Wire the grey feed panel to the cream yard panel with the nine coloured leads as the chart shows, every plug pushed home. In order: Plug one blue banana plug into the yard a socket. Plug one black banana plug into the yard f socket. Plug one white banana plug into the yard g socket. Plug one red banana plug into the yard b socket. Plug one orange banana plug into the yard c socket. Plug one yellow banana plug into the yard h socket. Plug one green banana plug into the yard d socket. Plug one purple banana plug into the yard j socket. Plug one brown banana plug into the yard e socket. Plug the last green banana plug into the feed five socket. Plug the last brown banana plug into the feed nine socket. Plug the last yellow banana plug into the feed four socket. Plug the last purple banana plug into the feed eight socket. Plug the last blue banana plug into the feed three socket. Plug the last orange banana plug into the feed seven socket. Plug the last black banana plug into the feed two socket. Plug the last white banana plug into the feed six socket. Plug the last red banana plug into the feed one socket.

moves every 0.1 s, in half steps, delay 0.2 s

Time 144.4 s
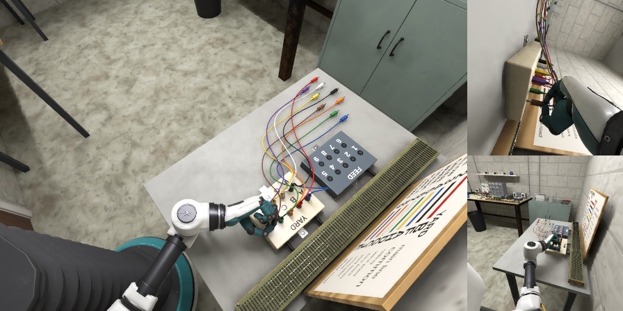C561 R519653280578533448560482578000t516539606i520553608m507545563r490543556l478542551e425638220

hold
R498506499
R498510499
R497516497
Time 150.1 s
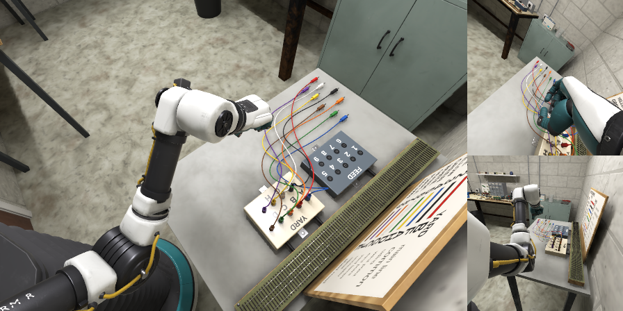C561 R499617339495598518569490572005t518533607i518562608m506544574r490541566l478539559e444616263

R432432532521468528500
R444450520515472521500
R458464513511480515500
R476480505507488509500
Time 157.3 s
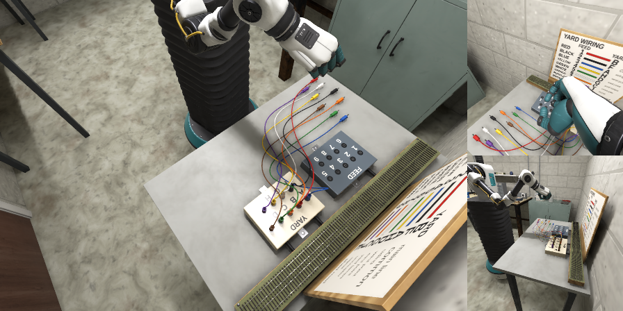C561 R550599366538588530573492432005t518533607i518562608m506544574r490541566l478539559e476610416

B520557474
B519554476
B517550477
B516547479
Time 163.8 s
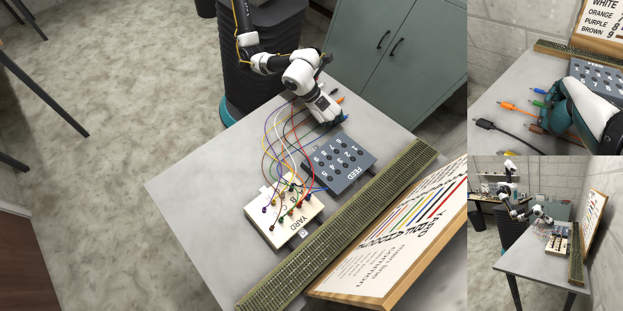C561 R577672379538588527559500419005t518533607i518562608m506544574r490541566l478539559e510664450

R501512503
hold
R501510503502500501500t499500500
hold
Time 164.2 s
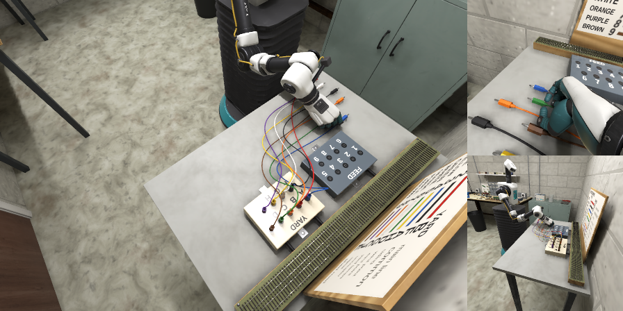C561 R577674379538588527559499419005t518533606i518561608m506544574r490541566l478539559e509664450

hold
Ri500501501
Rt499505501i500496501
hold
hold
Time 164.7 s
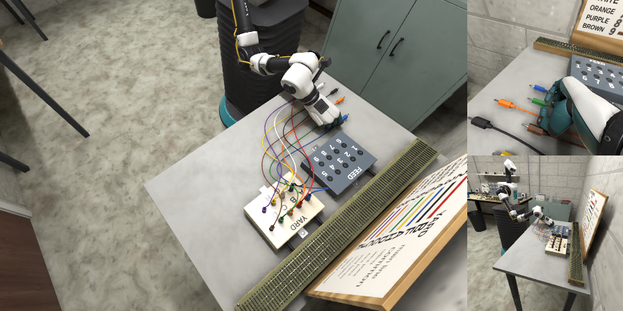C561 R577674379538588527559499419004t518533606i518561607m506544574r490541566l478539559e510664450

Ri501495500
hold
Rt499497500i500499500
Rt499503498i500495498m500500499r500500499l501500499
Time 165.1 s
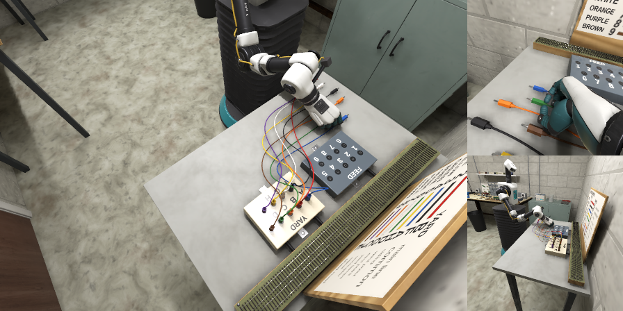C561 R577674379538588527559499419000t519536606i519557608m506544574r490541566l478539559e510664450

Rt500508495i502491495m500500497r500500497l501500497
Rt500512494i502489494
Rm500500497r500500497
R500502504t500511495m500500497r500500497l501500498
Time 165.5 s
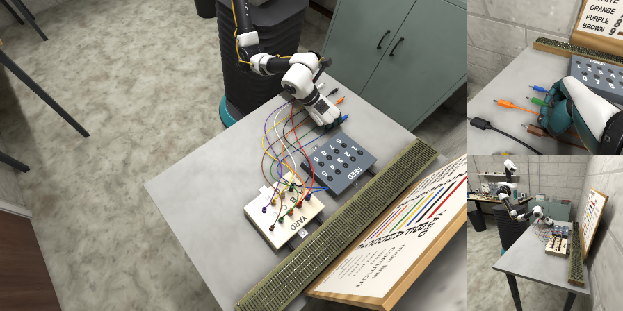C561 R577674379538588527559500419000t519537605i520554606m506544572r490541564l479539558e510664450

R500494504m500500497l501500498
R501484503m500500497r500500497l500500498
R501470503i499491495m500500497l500500498
R499456502t501507497i498493497m500500497r500501497l500500498
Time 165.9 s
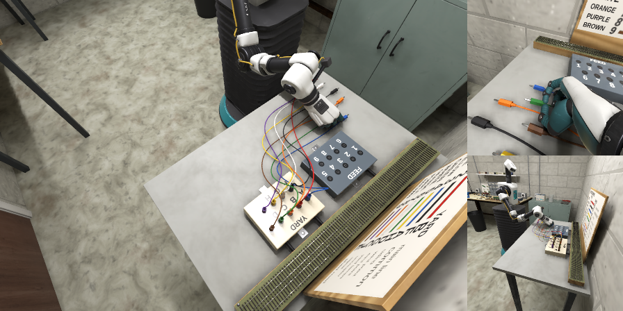C561 R577674379538588528559500419000t518538605i523553606m506544569r490540561l479540555e510664450

R498448504t501503499i499496499m500500497l500501498
R500456504m500500497r500501497l500501498
R501474503t501505498i501495498m500501498r500501498
Rm500501498l500501499
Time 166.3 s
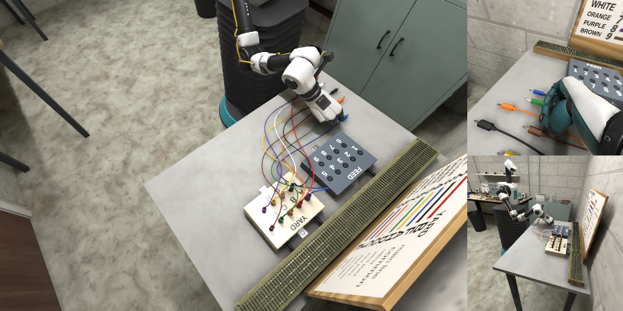C561 R577667379538588528559500419000t517538606i519554607m506544565r490541558l479540553e511662447

hold
Rr500501499l500501499
R499494502497498501500
R499482497490496504500
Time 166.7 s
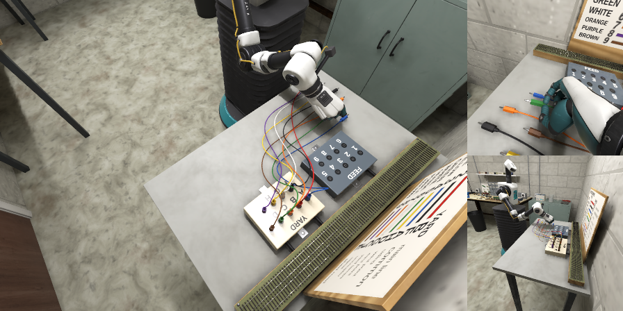C561 R577665379538588528559500419000t517538606i520554608m506545562r490542557l478541551e511662447

R498468490478492510500
R495456472463488517500
R490452452449484522500
R487454438443484526500
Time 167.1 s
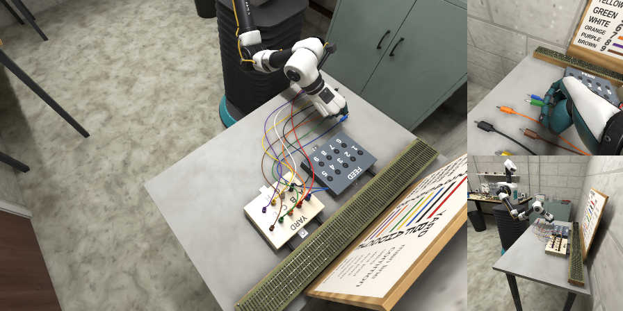C561 R576661376531593517563493423000t517538606i520553608m506545562r490542556l478542551e514660446

R483460432443482528500t501506497i500494496
R483466432443482528500t501507497i500493496
R481470431443482526500t501509496i501492495
R484474430443482526500t502510495i502491495
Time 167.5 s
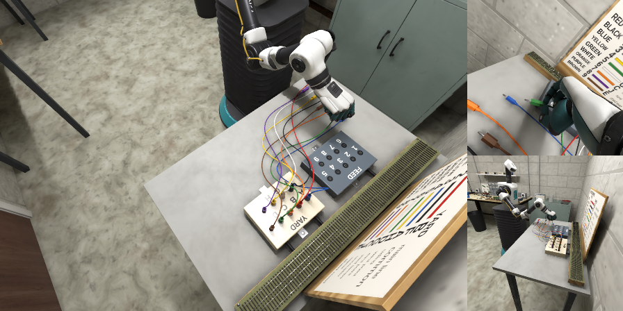C561 R572653361514598483575479437000t517538606i519553608m506545562r490542556l478542551e519655443

R483476428442482525500t502511494i502490494
R483480428441482527500t502512493i502488493
R481480427441482527500
R483482428442482525500
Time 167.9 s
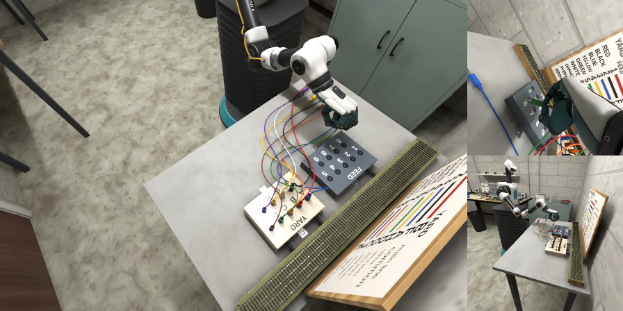C561 R569649345502586449586472457000t517538606i520553608m506545562r490542556l478542551e519654441

R483486428442482525500
R483492428442482525500
R483494428443482526500
R486498435449484522500
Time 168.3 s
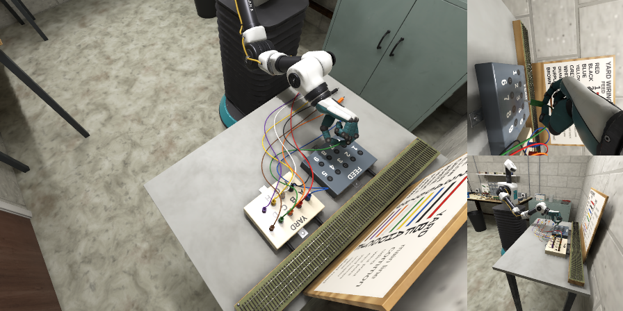C561 R565646329497559420595476478000t517538606i520553608m506545562r490542556l478542551e516652439

R488502445457486519500
R491506459468490515500
R494508469476494510500t502510495i501490494r499501500
R497512486487496505500t502507497i500494496
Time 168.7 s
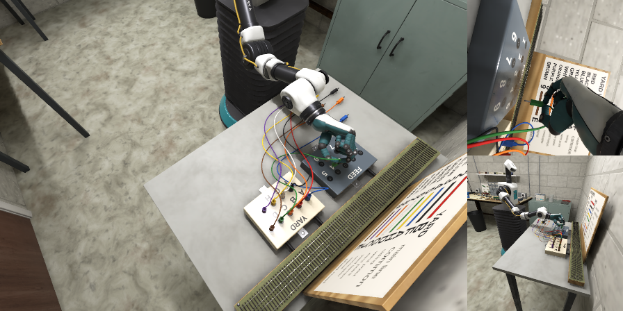C561 R563646316499533406599485493000t517539606i520553608m506545562r490542556l478542551e514649436

R499512497t501505498i500495497
R501508503
R500506504
Rt502506497
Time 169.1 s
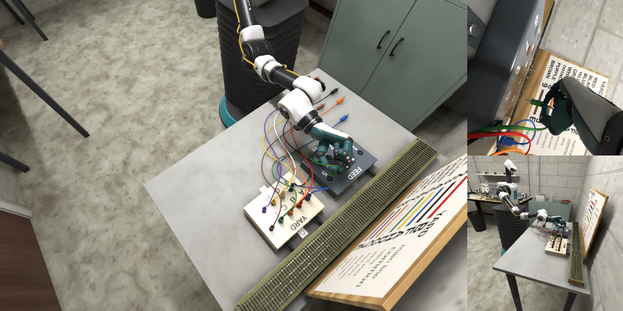C561 R562648314500528404599487496000t516538606i519553608m506545562r489543556l478542551e514649435

R500500504
hold
hold
hold
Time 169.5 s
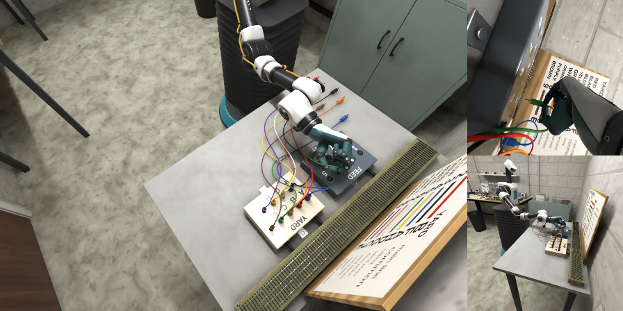C561 R562649314500528404599487496000t517538606i519553608m506545562r489543556l478542551e514649436

hold
hold
R500494504
hold
R500494504
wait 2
R500500504
R500504504
R500508504
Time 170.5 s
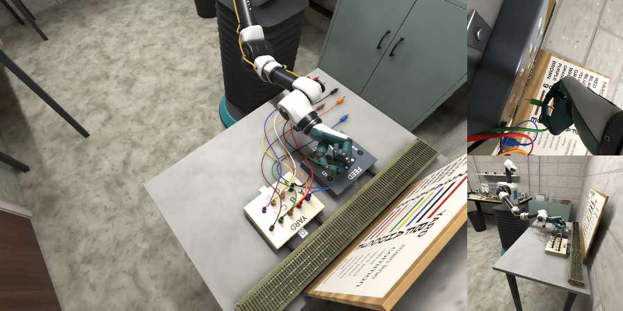C561 R562649314500528404599487496000t517538606i519553608m506545562r489543556l478542551e514649436

R501508503
R501508503
R501506503
R498506504501500498500
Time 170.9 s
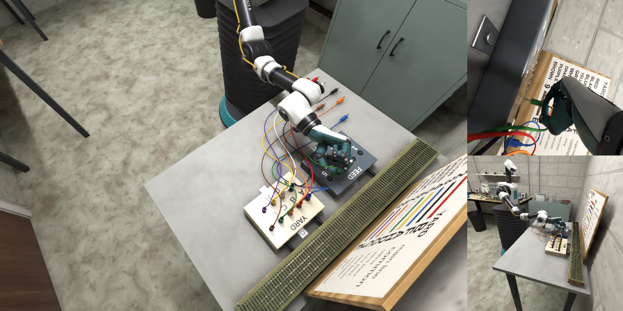C561 R562651314500528404599487496000t517538606i519553608m506545562r489543556l478542551e514649436

R498506504
R498502504499500497500
hold
Ri501493497
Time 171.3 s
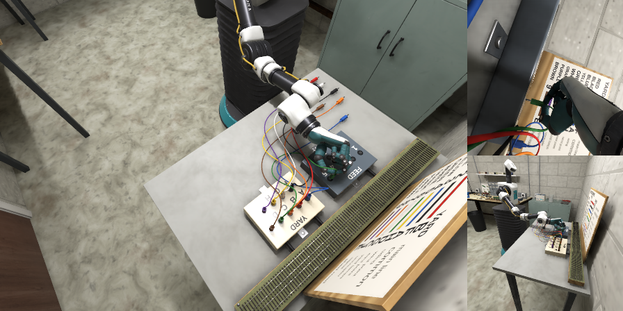C561 R562653314500528404599486496000t517538606i519553608m506545562r489543556l478542551e514650436

Rt502508496i502492496
Rt502509496i502491495
R498502504t502511494i502489493
R498510504t502512493i500488492
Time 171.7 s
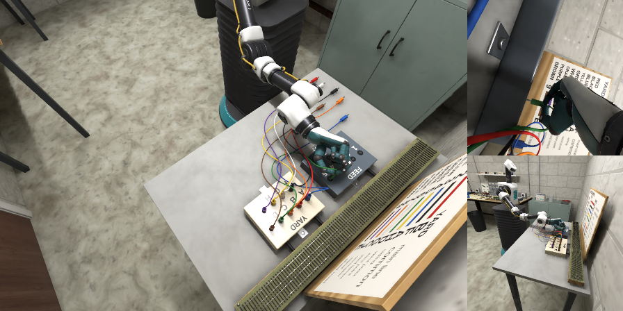C561 R562653314500528404599485496000t517538606i520553608m506545562r489543556l478542551e514650436

R498518504t502513493i500488492
R498524504
R500524504
R500528504
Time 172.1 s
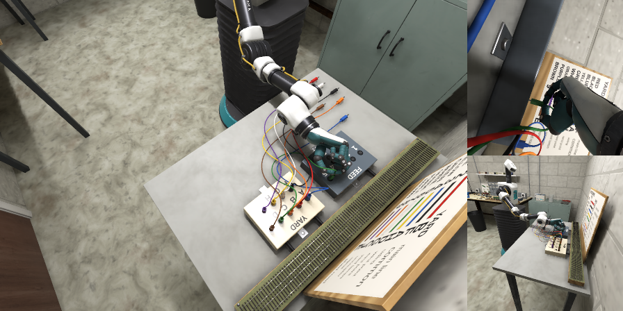C561 R562654314500527404599485496000t516539606i519553608m506545562r489543556l478542551e513650436

R500530504
R498532504
R498526504
hold
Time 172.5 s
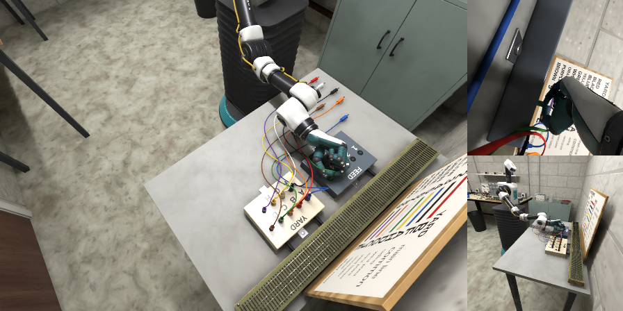C561 R562656314500526404599484496000t516539606i519553608m506545562r489543556l478542551e513650437

hold
R500514504
R500504504
R501496503
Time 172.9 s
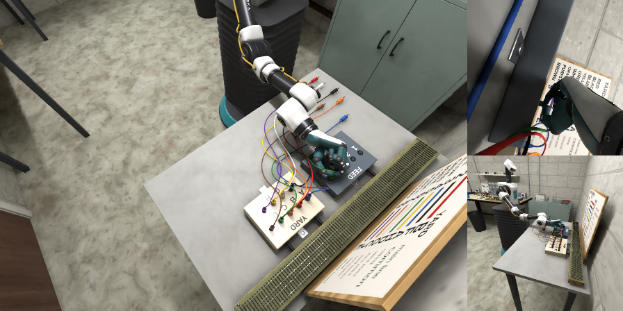C561 R562656314500527404599484496000t516539606i519554608m506545562r489543556l478542551e513650436

R501490503
R500488504
R500490504
Rt503509495i502491495
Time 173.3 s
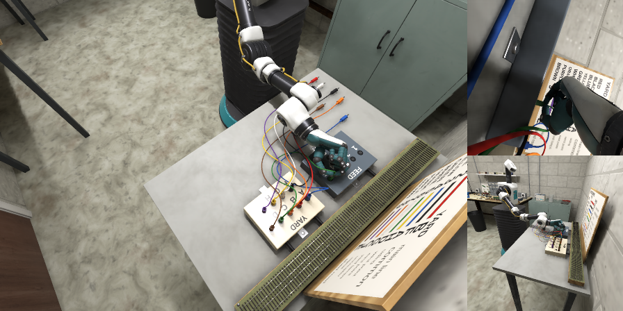C561 R562656314500528404599485496000t516539606i519553608m506545562r489543556l478542551e513650437

Rt502505497i501494497
Rt502506496i501493496
Rt501505497i501494497m500500501l500500501
R500496504t501501498i500500498m500499505r500500503l500500503
Rt501496499i500506499m500499509r501496506l500499505
R500494506t501495500i499508500m500499506r501497509l501498505
R501488513503502499500t500494501i499508500
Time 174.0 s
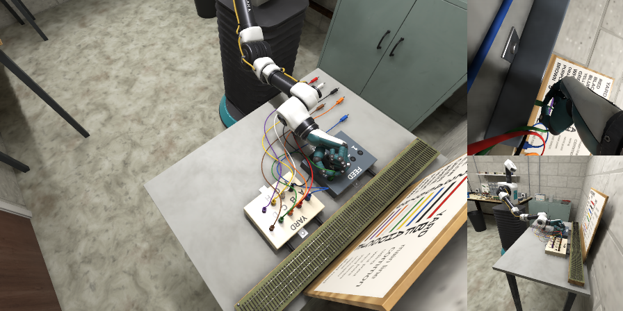C561 R562656314500528404599485496000t517537606i519554608m506544565r489543558l478542552e513651437

R501480524508502497500t500497501i499504501m500500502r500500504l500500502
R503472540518504493500i500501500l500500502
R504470558535510484500m500500502
R505474571548516479500m500500502l501499502
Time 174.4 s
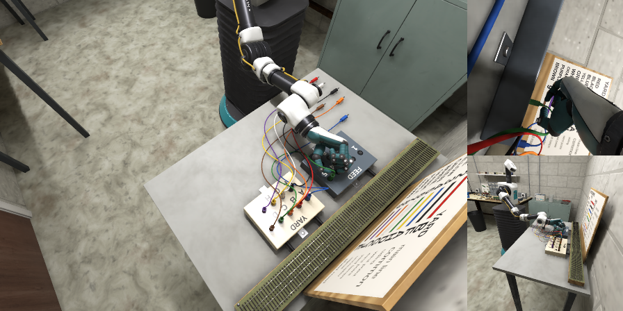C561 R562653317500531405599484495005t518532607i518562608m507543571r490540566l478540557e512653438

R504482578553518477500m500500502
R503488580553518477500m500500502
R503496580553518477500l500500501
R504500578554516475500
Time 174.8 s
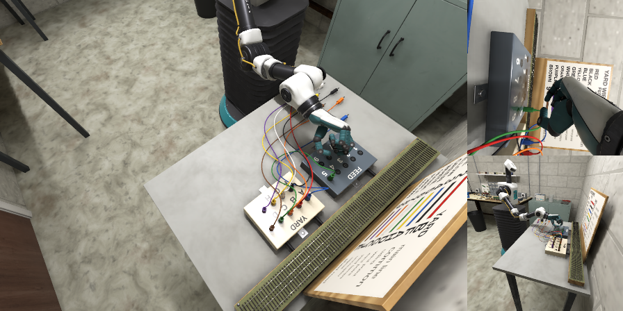C561 R563651331497558419594475479005t518532607i518562608m507543573r490540566l479539559e513657442

R506504578554516475500
R506508578554516475500
R506510578553516477500
R504512578556516476500
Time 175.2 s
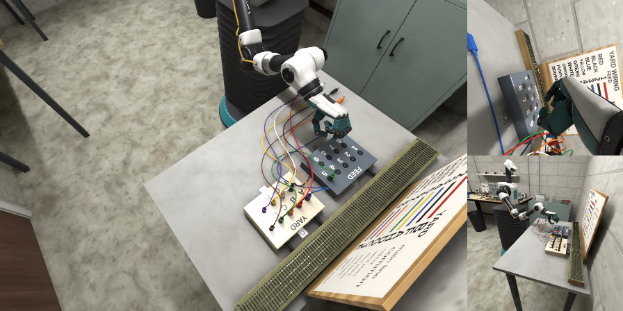C561 R563652347501583444586471458005t518532607i518562608m507543574r490540566l479539560e512659444

R505514576556516476500
R505518576556516476500
R505520576553516477500
R503522575553516477500
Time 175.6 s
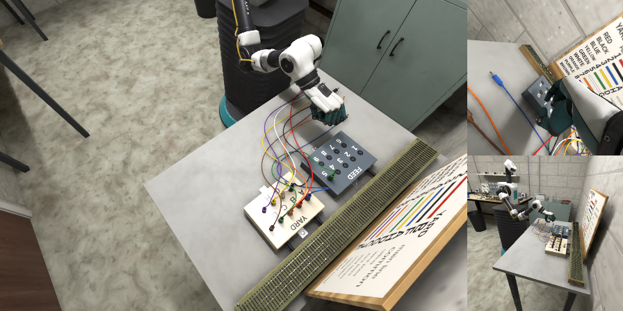C561 R565656363512597477576476439005t518532607i518562608m507543574r490540566l479539560e509660445

R506526574554516475500
R504530567551514478500
R503532560545514480500
R502530546535510484500
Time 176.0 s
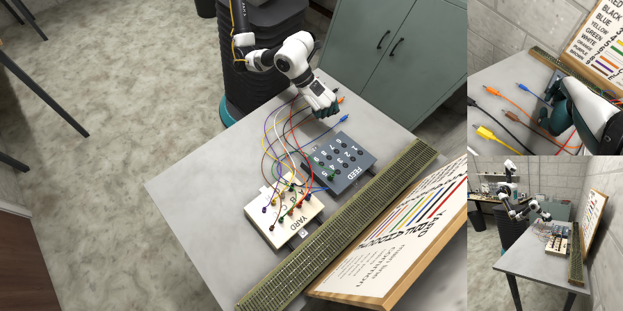C561 R566661378527596510565489425005t518532607i518562608m507543574r490540566l479539560e502664448

R503532534522506490500
R502526520511504494500
hold
hold
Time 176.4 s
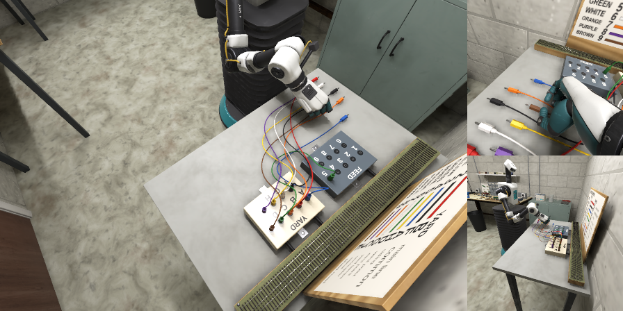C561 R567668387537589527560500420005t518532607i518562608m507543574r490540566l479539560e496667452

R501496503
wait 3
R501508503
R502518501
R502524501
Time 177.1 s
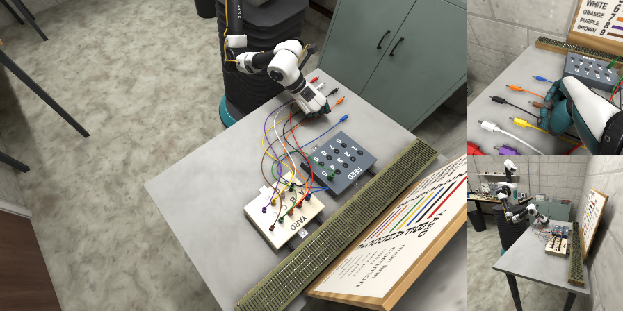C561 R567669388538588528559500419005t518532607i518562608m507543574r490540566l479539560e496667452

R501520503
R501516503
R499512502
R499508502
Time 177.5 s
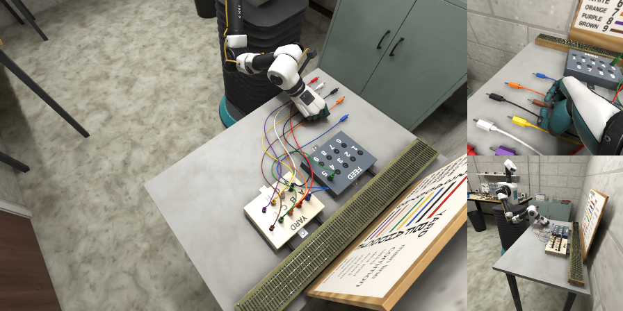C561 R567674387538588528559500419005t518532607i518562608m507543574r490540566l479539560e496668454

hold
hold
Rt499505501i500496501
hold
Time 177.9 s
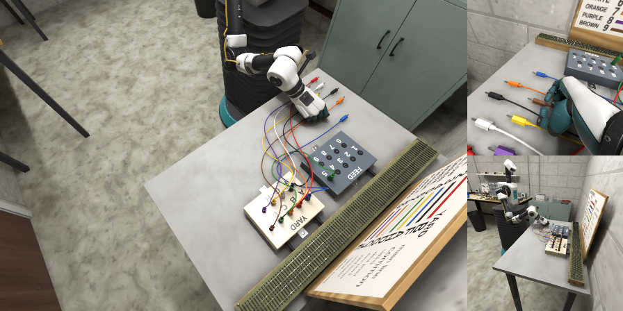C561 R567674387538588527559499419005t518532606i518562607m507543574r490540566l479539560e496668454

Rt499504500i500496500
Rt499502500i500495500
Rt499499499i500498499
Rt499501498i500497498m500500499r500500499l500500498
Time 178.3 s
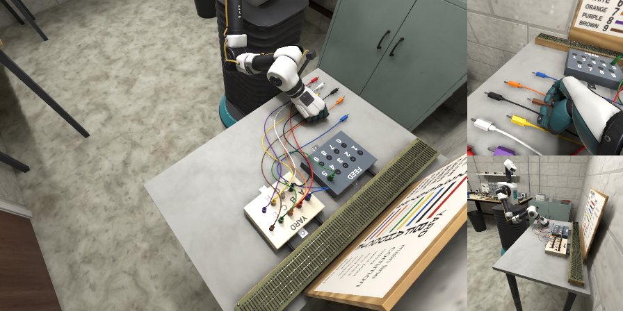C561 R567674387538588527559499419000t519536606i518558608m507543574r490540566l479539560e496668454

R498504504t500503498i501496498m500500497r500500497
R498496504l501500497
R498484504t500504499i501496499m500500497r500500497
R500470504t500505498i501495498m500500497r500501498l501500498
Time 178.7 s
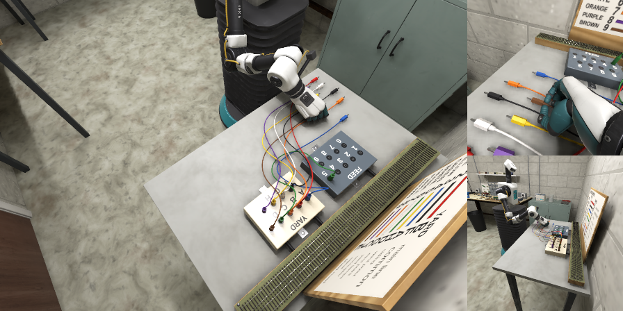C561 R567674387538588528559500419000t519536605i519556606m507543572r490540564l479539558e496668454

R500456504t500506498i501494498m500500497r500500497l500500498
R501448503t499504498i500496499m500500497l500500498
R501456503m500500497r500500497l500500498
R501474503t500505498i500496499m500500497r500500497l500501498
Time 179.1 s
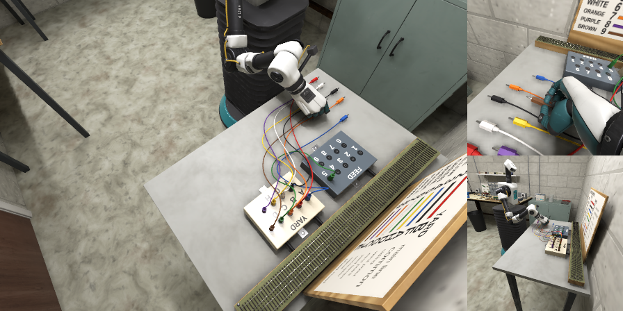C561 R567668387538588528559500419000t518537606i519554607m507543568r491540561l479539555e496666451

Rm500500497l500501498
hold
Rt500506497i501495498m500501498r499501499l500501498
hold
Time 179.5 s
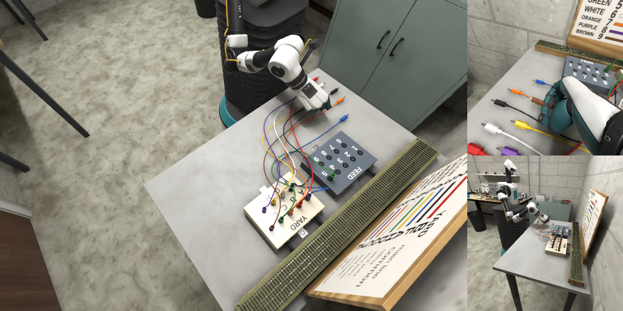C561 R567665387538588528559500419000t518537606i519554607m507543564r491540558l479540553e497666450

hold
Rm500501499r500501499l500501499
R502498501
hold
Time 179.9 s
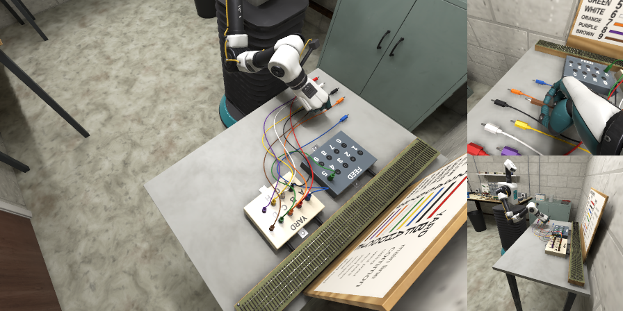C561 R567665387538588528559500419000t517537606i519554607m507544563r490541557l478541551e497666450

Rr500502499
hold
hold
R498482499490496504500
R498468490478492510500
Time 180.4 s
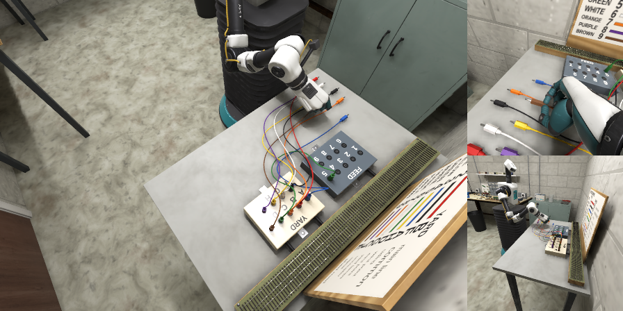C561 R567665387538588528559500419000t517537606i519554607m507545563r490543556l478542551e497666450

R496456472462486519500
R496454457451482523500
R493456445445482527500
R491462440443482526500t501506497i501495497
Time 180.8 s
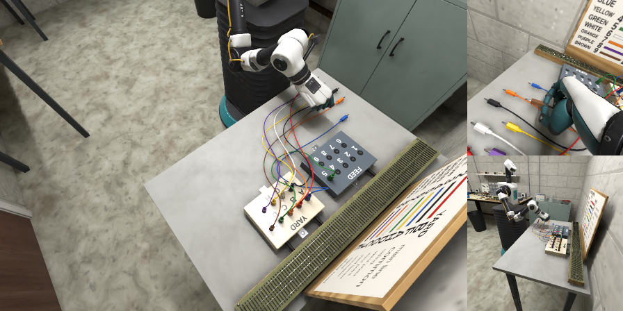C561 R566659381527596510566489426000t517537606i519554607m507545563r490543556l478542551e503664448

R490468435443482526500t501508496i501493496
R491470433443480526500t501509496i501492496
R491474433443482526500t502510495i502491495
R491478433443482526500t502511494i502490494
